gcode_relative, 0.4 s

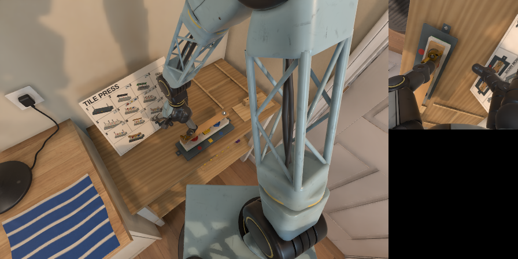R 455 278 928, 0 0 -100, 50 86 0, 74, tips 0 -48 175, 30 125 157, 0 49 178, -30 124 157. Base. Head 1 59. Camera 9 205 1646, 52 1 -85, 2 -100 0

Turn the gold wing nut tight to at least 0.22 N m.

G91 G1 X-34.5 Y20.4 Z0.5 A0.0 B0.0 C0.0 S76.8
M100 (thumb) 0.0 -1.1 0.9
